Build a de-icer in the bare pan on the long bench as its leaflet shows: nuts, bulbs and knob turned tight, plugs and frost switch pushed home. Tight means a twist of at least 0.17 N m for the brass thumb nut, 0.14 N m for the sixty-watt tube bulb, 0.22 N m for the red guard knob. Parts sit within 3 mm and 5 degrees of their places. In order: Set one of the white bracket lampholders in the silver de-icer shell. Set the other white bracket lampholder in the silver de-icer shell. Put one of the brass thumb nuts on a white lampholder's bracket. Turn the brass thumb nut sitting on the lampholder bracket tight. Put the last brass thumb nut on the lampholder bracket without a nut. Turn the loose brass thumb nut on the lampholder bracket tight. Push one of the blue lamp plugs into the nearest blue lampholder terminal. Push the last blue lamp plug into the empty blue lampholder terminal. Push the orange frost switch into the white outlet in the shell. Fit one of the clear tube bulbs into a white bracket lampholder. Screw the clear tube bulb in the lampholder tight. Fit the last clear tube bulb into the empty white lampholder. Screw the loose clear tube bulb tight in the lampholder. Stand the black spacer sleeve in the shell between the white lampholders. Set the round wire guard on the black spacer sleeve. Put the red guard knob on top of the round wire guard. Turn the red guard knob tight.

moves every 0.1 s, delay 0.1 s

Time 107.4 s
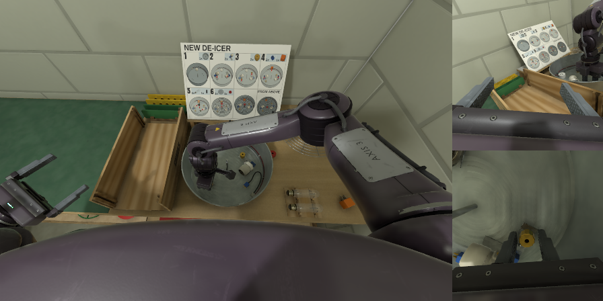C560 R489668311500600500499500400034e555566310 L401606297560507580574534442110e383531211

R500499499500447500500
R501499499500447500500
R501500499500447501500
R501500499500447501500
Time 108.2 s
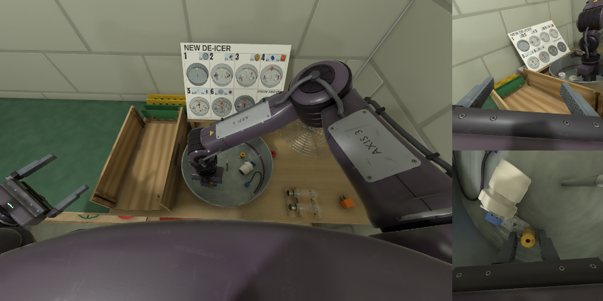C560 R489668311500600500600500506034e548553311 L401605297559507580574534442110e384531211

R501499499500447500500e498499500 Le500502499
R501499499500447500500e498499500 Le498501503
R501499499500447500500e499500499
R501500499500447500500e499500499
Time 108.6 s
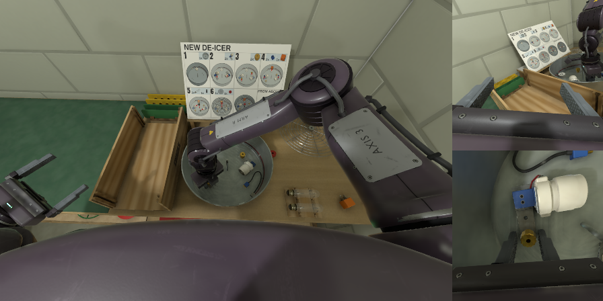C560 R488668311500600500563500577034e548553311 L401605297560507580574534442110e383531211

R501500499500447500500e500505500
R501500499500447501500e501501500
R501499500500447501500e499499500
R501498500500447500500e498499499
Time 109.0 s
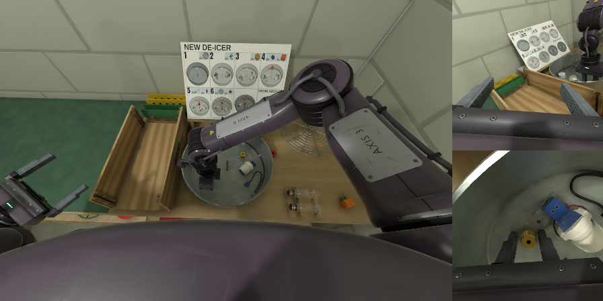C560 R489667311500600500487500599034e548552311 L401605297559507580574534442110e383531211

R501499498500447500500e498504500
R501500498500447500500e497502500
R501500499500453500500
R501499499500474500500
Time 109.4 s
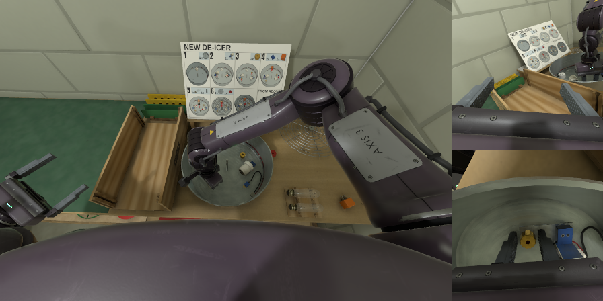C560 R489667311500600500421500561034e547551311 L401605297559507580574534442110e383530211

hold
R501500499500499500500
R501499499500500500485
R501499499
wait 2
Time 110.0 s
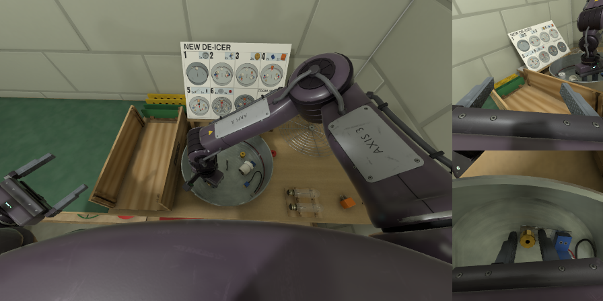C560 R489667311500600500417500555034e546550310 L401605297560507580574534442110e384530211

hold
hold
hold
hold
R501500499501507501493
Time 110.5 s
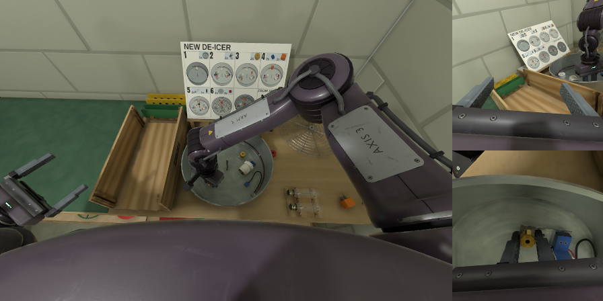C560 R489667311500600500417500556024e546550310 L401605297560507580574534442110e383530211

R500500499501527501504
R501500499500545500500
R501500499500552500500
R501500499500553500500
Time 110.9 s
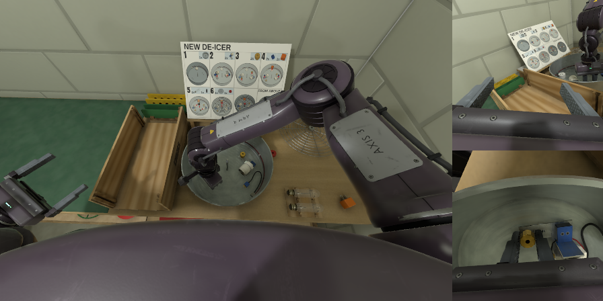C560 R488667311500600500452500588024e550556311 L401605297560507580574534442110e383530211

R501500498500553500500
R501500498500553501500
R501500498500553501500
R501500498500554500500
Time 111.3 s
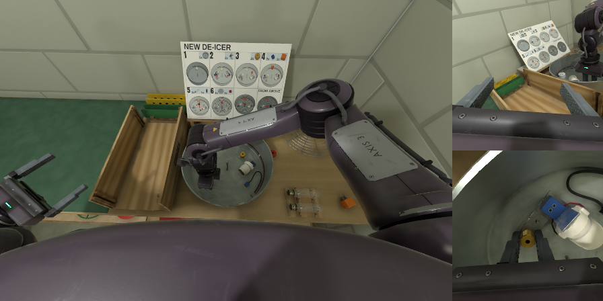C560 R489667311500600500532500595024e555565310 L401605297560507580574534442110e384530210

R501500498500554500500
R501500498500553500500
R501500497500553500500e501508497
R501500497500553500500e499503498
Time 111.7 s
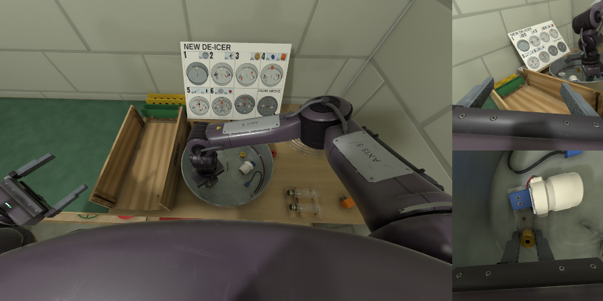C560 R489667311500600500591500540024e557571309 L401605297560507580574534442110e383530211

R500500497500553501500e498499500
R500500497500553501500e498500500
R500500497499553500500e498502499
R500500497499553500500e497500500
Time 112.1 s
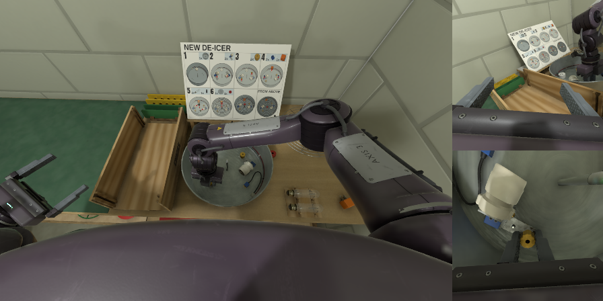C560 R489668311500600500592500460024e557572308 L401605297560507580574534442110e383531211

R500500498500553500500e498500500
R500500498500553500500e498499500
R500500498500553501500
R500500498500553501500e499503499
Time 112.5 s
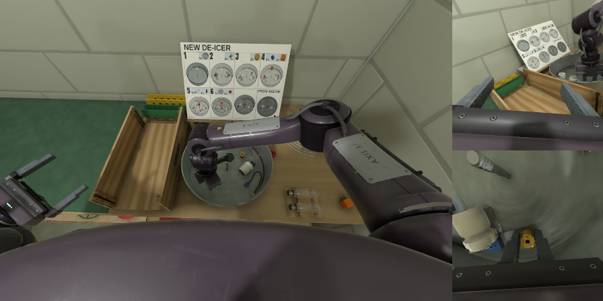C560 R489668311500600500534500406024e558573308 L401605297560507580574534442110e383531211

R500500498500553500500e497498500
R500500498500553500500e498502499
R500500498500553500500e498500500
R500500498500553501500e498501500
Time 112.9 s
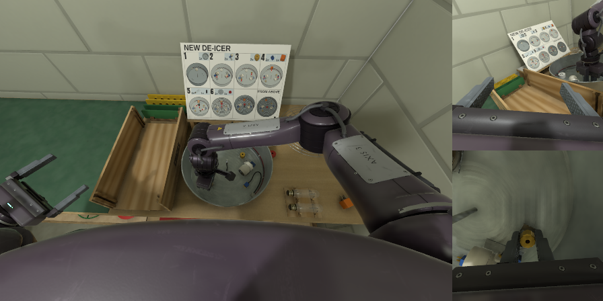C560 R489668311500600500454500411024e557573308 L401605297560507580574534442110e383531211

R500500498500553501500
R500500499500553500500
R500500499500553500500
R500500499500546501500e503519492
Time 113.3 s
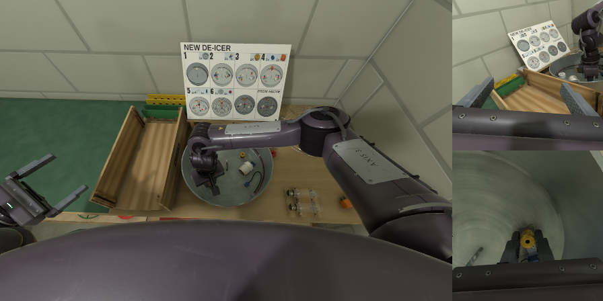C560 R489668311500600500404500473024e559578306 L401605297560507580574534442110e383531211

R500500499500526501500
R500500499500508500500
hold
hold
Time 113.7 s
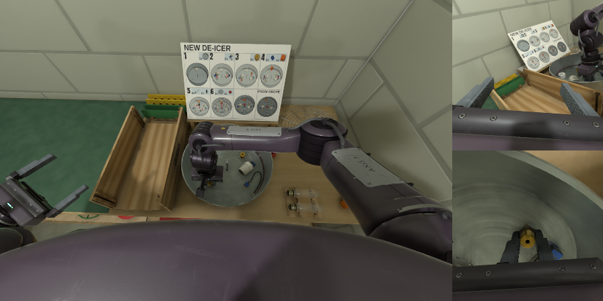C560 R488668311500600500400500507024e559581305 L401605297560507580574534442110e383531211

R500500499500500500510
hold
hold
hold
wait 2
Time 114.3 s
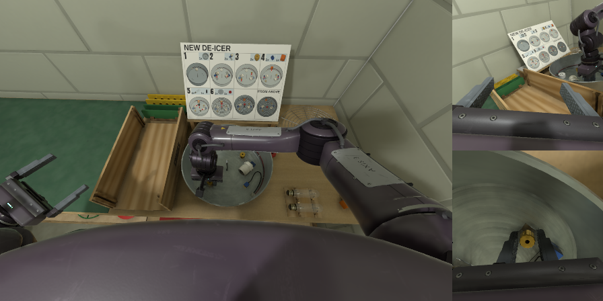C560 R488668311500600500400500507034e559582305 L401605297560507580574534442110e383531211

R502499499500493501500
R502499499500472501500e497484507
R501499499501454500500
R501499499501448500500
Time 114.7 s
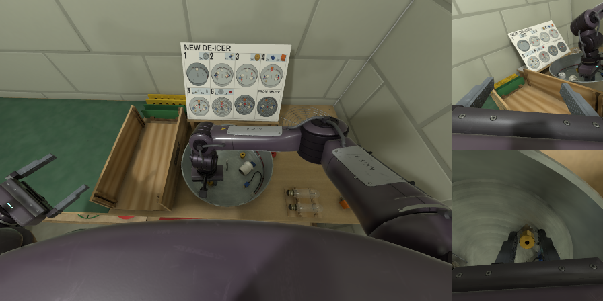C560 R488668311500600500402500478034e558576307 L401605297560507580574534442110e383531211

R501499499500447500500e493484505
R501499500500447500500
R501499499500447500500
R501499499500447500500
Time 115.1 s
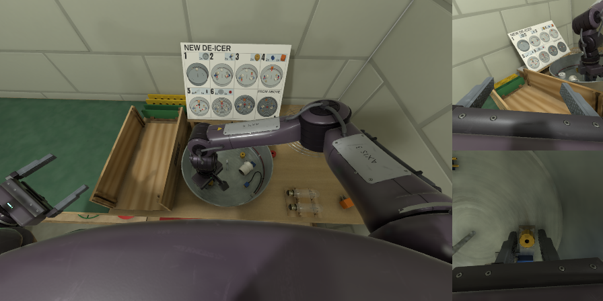C560 R489668311500600500450500414034e557570309 L401605297560507580574534442110e383531211

R501499499500447500500
R501499499500447500500
R501499499500447500500
R501499499500447500500
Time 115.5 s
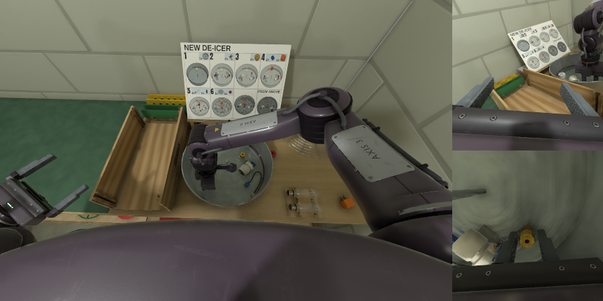C560 R488668311500600500529500404034e553563310 L401605297560507580574534442110e383531211

R501499499501447500500e488481501
R501499499501447501500
R501499499500447500500e492491500
R501499499500447500500e495499500
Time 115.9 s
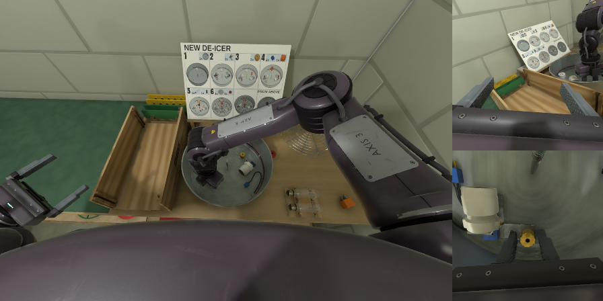C560 R489668311500600500590500456034e550556311 L401606297560507580574534442110e383531211

R501499500500447500500e498502500
R501499500500447500500e499502499
R501500499500447501500
R501500499500447501500e492490500
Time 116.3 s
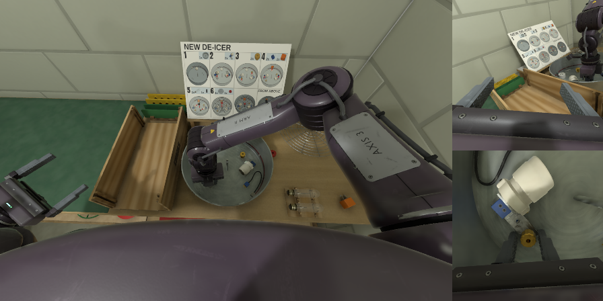C560 R488669311500600500593500536034e549556311 L401606297560507580574534442110e383532211

R501500498500447500500e493496500
R501498498500447500500e497501500
R501498499500446500500e499499499
R502500500500446500500e498499499
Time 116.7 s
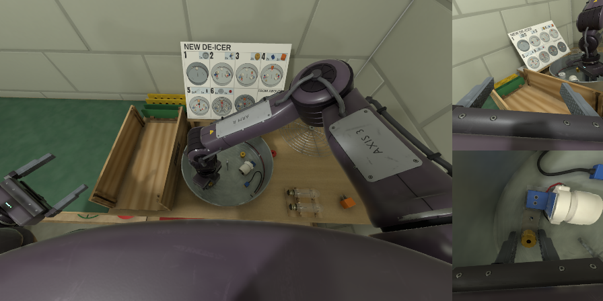C560 R489668311500600500537500593034e548553311 L401605297560507580574534442110e383531211

R501500500500447500500e498499499
R500500499500447501500e499502500
R500499498500447501500e501502500
R501499499501447500500e497498499
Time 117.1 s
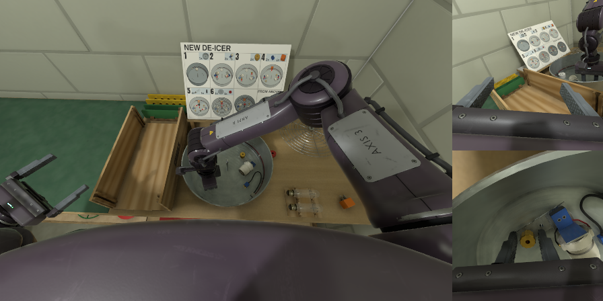C560 R488668311500600500457500590034e548553311 L401605297560507580574534442110e383531211

R502499499501454500500
R501499499500474500500
R501500499
hold
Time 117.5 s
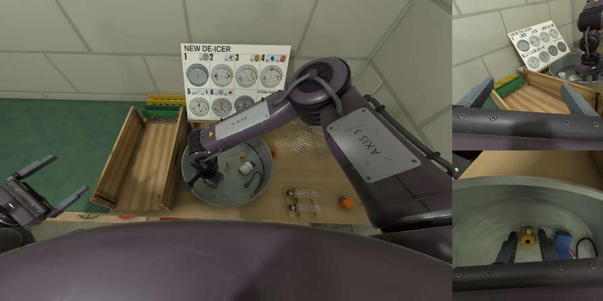C560 R489669311500600500417500555034e546552310 L401606297559507580574534442110e383532211

R501499499500500500485
R501499499
hold
hold
hold
